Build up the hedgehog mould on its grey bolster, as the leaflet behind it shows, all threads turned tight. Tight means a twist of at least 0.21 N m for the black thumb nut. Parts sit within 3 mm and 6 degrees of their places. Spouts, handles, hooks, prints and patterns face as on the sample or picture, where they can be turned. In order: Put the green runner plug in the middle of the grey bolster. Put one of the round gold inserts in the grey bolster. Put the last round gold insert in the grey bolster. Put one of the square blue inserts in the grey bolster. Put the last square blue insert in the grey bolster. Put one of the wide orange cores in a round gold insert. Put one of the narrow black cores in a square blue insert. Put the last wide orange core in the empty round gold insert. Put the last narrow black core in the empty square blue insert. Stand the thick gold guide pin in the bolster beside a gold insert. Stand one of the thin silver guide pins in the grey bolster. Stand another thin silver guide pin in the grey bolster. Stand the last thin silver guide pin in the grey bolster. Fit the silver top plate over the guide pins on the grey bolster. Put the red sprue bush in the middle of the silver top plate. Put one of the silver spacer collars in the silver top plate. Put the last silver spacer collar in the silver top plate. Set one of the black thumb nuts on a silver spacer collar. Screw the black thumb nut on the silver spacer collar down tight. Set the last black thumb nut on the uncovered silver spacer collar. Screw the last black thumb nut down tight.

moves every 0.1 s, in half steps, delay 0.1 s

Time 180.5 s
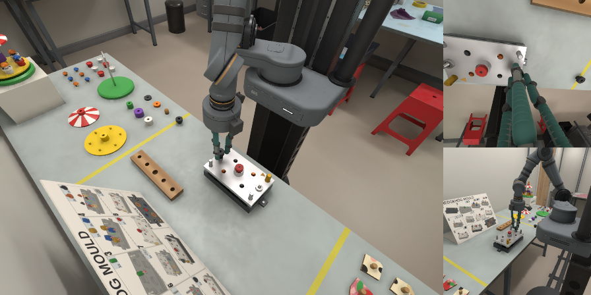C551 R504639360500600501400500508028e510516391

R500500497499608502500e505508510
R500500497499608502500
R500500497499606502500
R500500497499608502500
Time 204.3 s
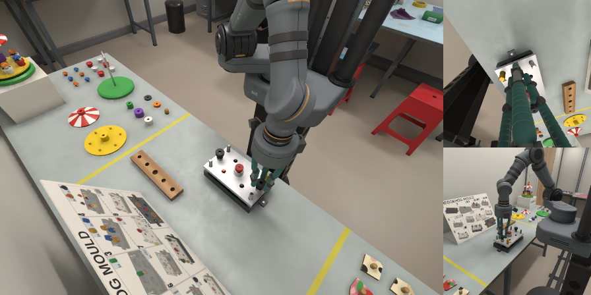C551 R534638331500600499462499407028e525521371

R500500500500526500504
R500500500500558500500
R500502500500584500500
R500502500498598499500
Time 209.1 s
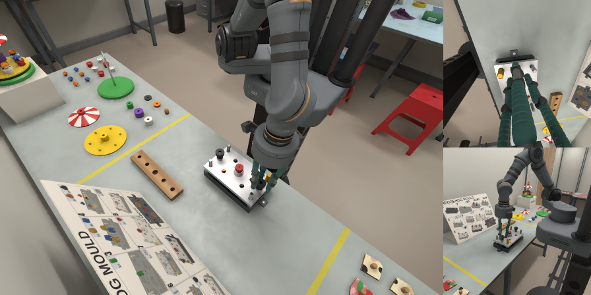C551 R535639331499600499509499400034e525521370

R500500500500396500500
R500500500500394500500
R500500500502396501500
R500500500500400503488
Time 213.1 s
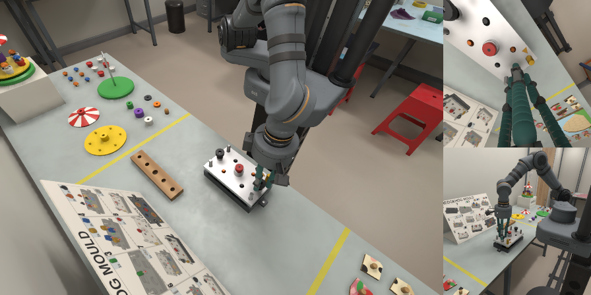C551 R535639331499600500582501558028e526528377

R500500500498566499510
R500500500500516500506
R500500500500468500500
R500500500499428502500e502498501
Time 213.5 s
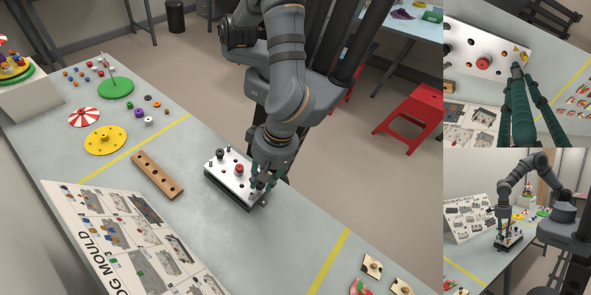C551 R535639331500600500590500543034e526529377

R500500500499402502500
R500500500500392500500
R500500497502390501500
R498500499502390501500
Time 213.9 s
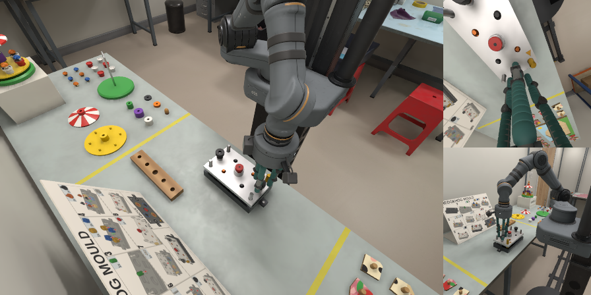C551 R535639331499600499534501594034e526527376

R500500500500390500500
R502500501500392500500
R500500500502392501500
R500500500502392501500e500498494
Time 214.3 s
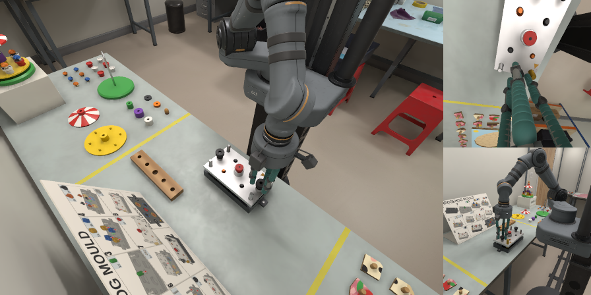C551 R535639331499600499455500589034e525525374

R500500500502390501500
R500500500500390500500
R500500500500390500500
R500500500502390501500
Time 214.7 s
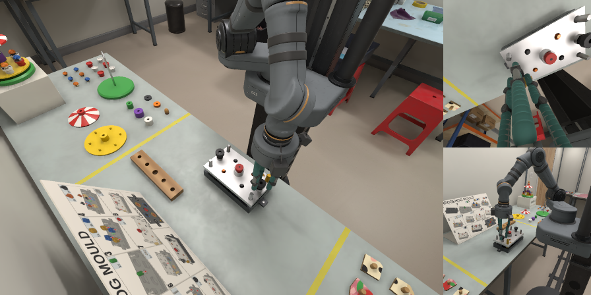C551 R535639331500600499404500527034e525524373

R500500500500390503500
R500500500500392500500
R500500500502392501500
R500500500502392501500
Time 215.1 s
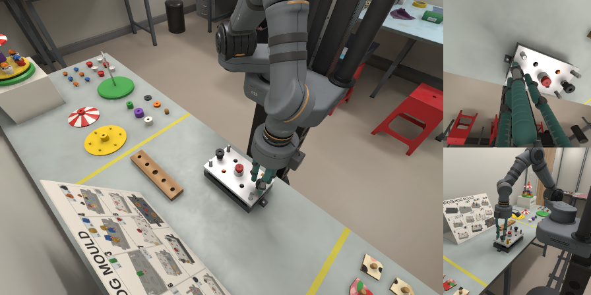C551 R535639331500600499415499448034e525522371

R500500500502392501500e501500496
R500500500502390501500
R499500502500390500500
R500500500500390500500
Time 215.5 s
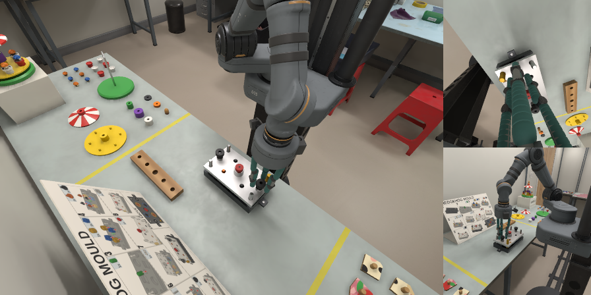C551 R534639331500600500480500402034e525521370

R501500498499390502500
R500500500500392503500
R500500500500392503500
R500500500502390501500
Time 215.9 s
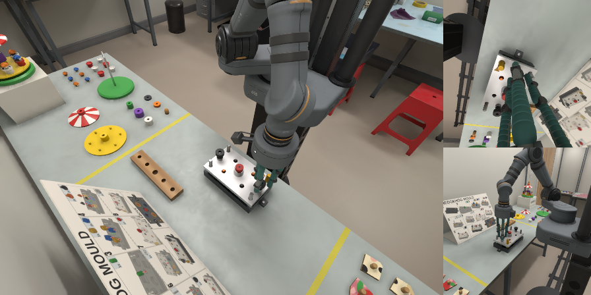C551 R535639331499600499558500418034e525520368

R500500500502394501488e500500503
R500500500500414500500
R499500502500440500500
R500500500500468500500
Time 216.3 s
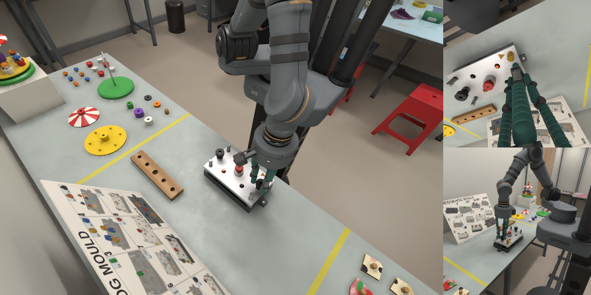C551 R534639331500600499595500470029e525520368

hold
R500500500500500500492
hold
R500500500500504500500
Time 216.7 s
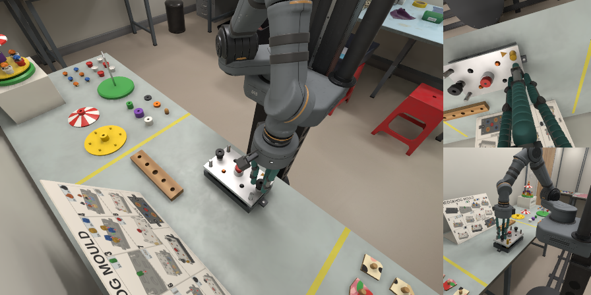C551 R535639331500600500597500474028e525520368

R500500500500526500500
R500500500500554500500
R500500500500582500500
R500500500500600500500
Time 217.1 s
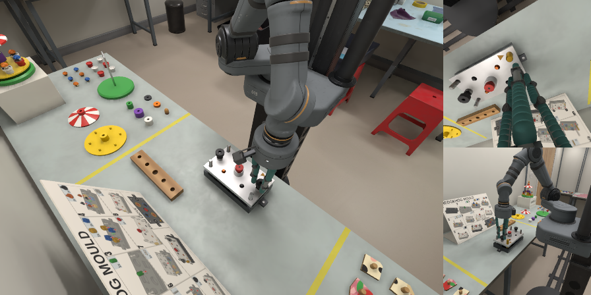C551 R535639331500600499585500448028e525520368

R500500500498606499500
R500500500498606499500
R500500500498608499500
R500500500498608499500
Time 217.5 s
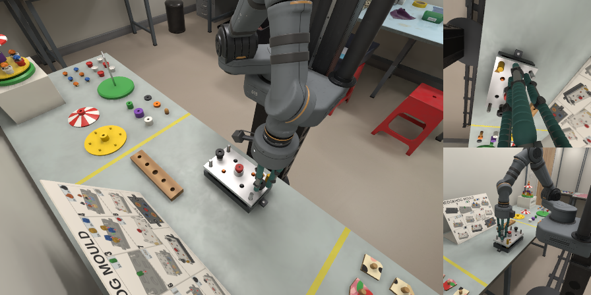C551 R535639331499600500513500401028e525520369

R500500500498608499500e499508507
R500500500498608499500
R500500500498608499500
R500500500498608499504
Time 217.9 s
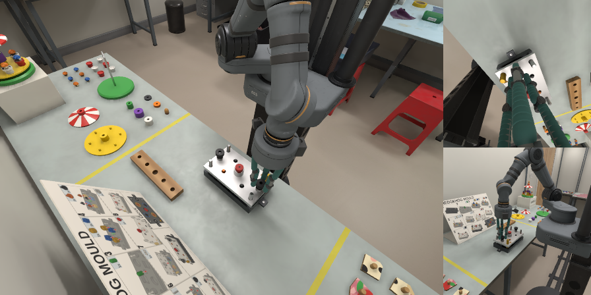C551 R535639331499600500437499423028e525522370

R500500500498608499500e498506514
R500500500498608499500
R500500500498608499500
R500500500498608499500
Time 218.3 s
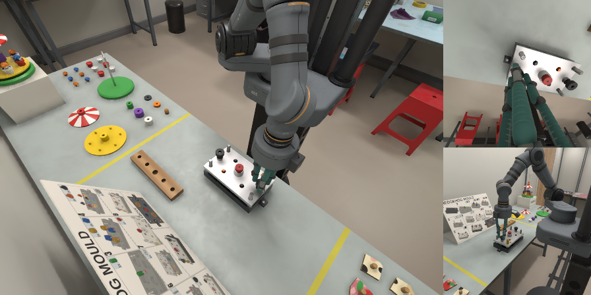C551 R535639331499600500400499493028e525523371

R500500500497608500500
R500500500497608500500
R500500500496608499500e501510517
R500500500497608500500
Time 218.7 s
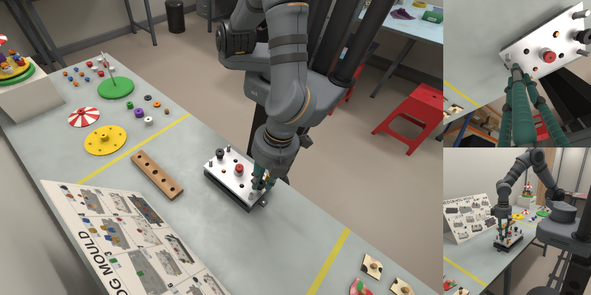C551 R535639331499600500426499567028e525525373

R500500500497608500500
R500500500498608499500
R500500500498608499500
R500500500497608500500
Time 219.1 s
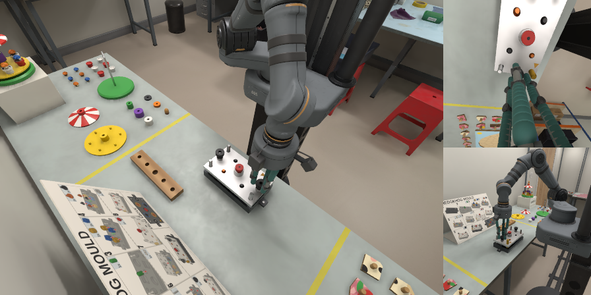C551 R535639331499600500497500600028e525526374

R500500500497610500500
R500500500498608499500e503514515
R500500500498608499500
R500500500498604499500
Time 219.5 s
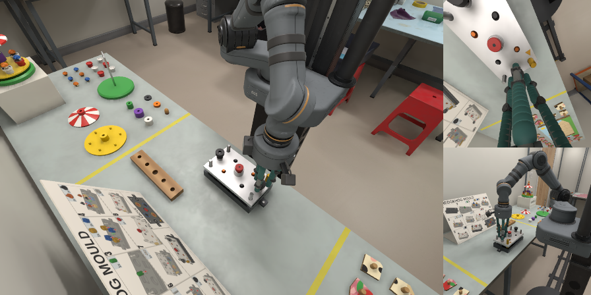C551 R535639331499600500571501570028e526529377

R500500500498590499500
R500500500498566499510
R500500500498518499506
R500500500500468500500
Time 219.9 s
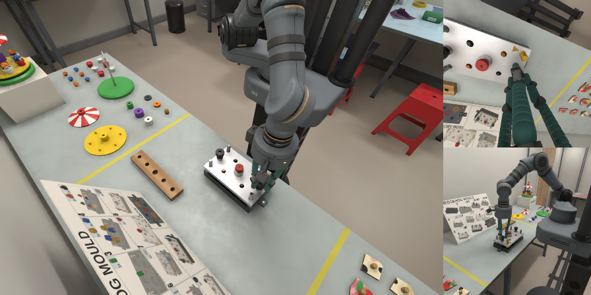C551 R535639331500600499595501532034e526529378

R500500500500426500500
R500500497500402500500
R500500500502392501500
R500500500500390503500
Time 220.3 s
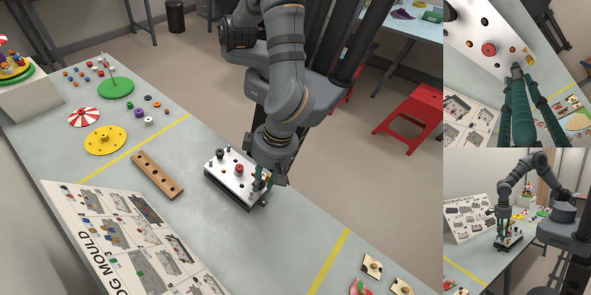C551 R535639331500600500555500583034e526528376

R500500500499390502500
R500500500500390500500
R500500500502392501500e500498494
R500500500502392501500
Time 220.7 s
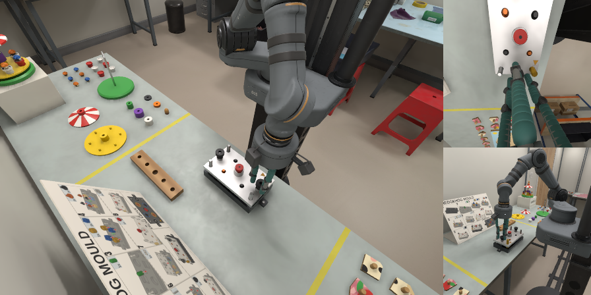C551 R534639331499600499476501597034e526526374

R502500501502390501500
R500500500500390500500
R498500499502392501500
R500500500502390501500
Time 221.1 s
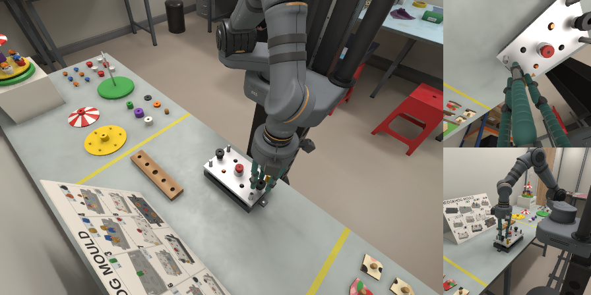C551 R534639331499600499413500549034e525524373

R500500500502390501500
R500500500500392500500
R500500500500392500500
R500500500502392501500e500496500
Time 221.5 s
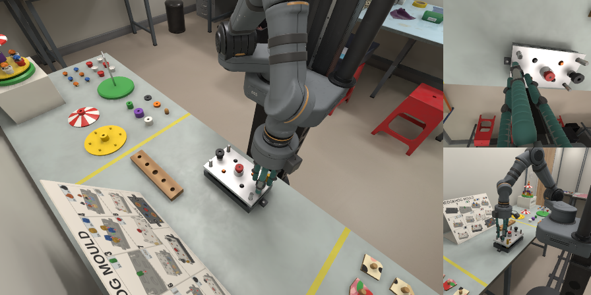C551 R535639331500600499405500469034e525522371

R500500500502390501500
R500500500502390501500
R500500500500392503500
R500500500499392502500
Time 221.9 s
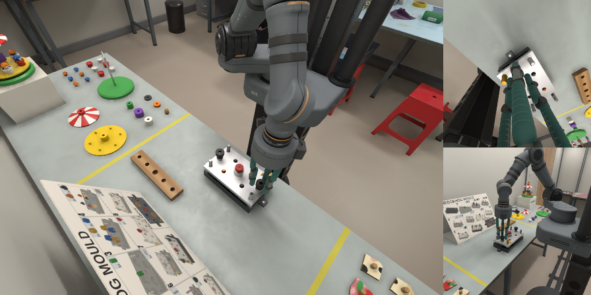C551 R535639331499600499458499409034e525521370

R500500500500392500500
R500500500502390501500
R500502500502390501500
R500500500502390501500
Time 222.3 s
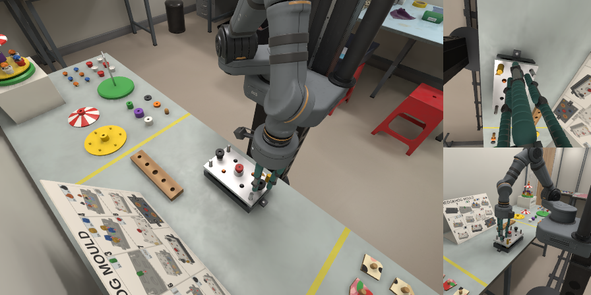C551 R535639331500600499538500408034e525520368

R500500500500392503500e503498500
R500500500499394502488
R500500500500414500500
R500500500502440501500
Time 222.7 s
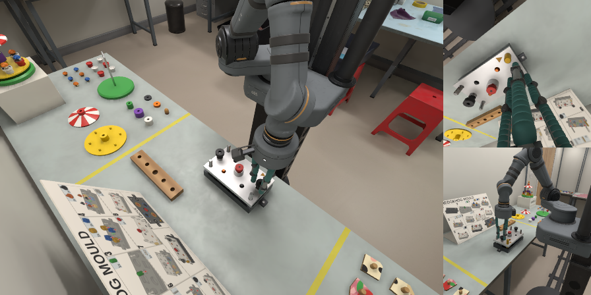C551 R534639331500600499591500458030e525520368

R500500500502468501500
hold
R500500500500500500492
hold
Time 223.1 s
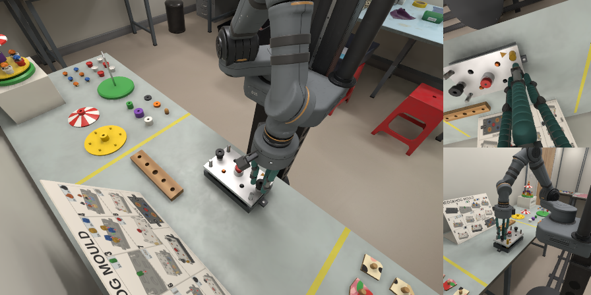C551 R534639331499600500596501472028e525519367

R500500500500506500500
R500500500498528499500
R500500500498554499500
R500500500498580499500
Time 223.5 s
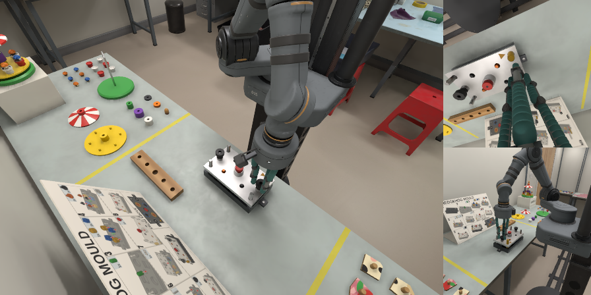C551 R534639331500600500588500452028e525519367

R500500500500598500500e499506510
R500500500500606500500
R500500500498606499504
R500500500498608499500
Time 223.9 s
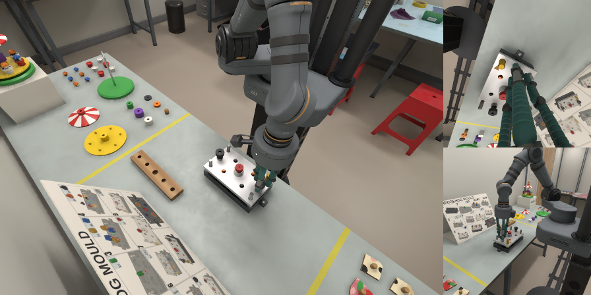C551 R534639331499600500530500405028e525521369

R500500500498608499500
R500500500498608499500
R500500500498608499500
R500500500498610499500e499510510
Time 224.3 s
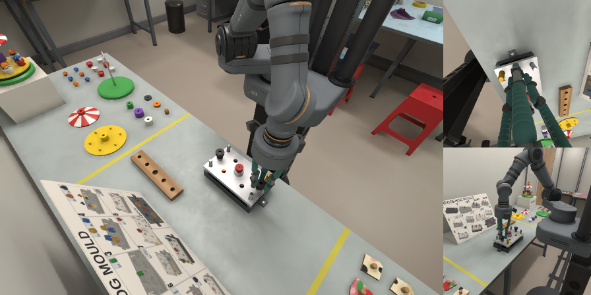C551 R535639331499600500452499412028e525521369

R500500500498608499500
R500500500498608499500
R500500500498608499500
R500500500498608499500
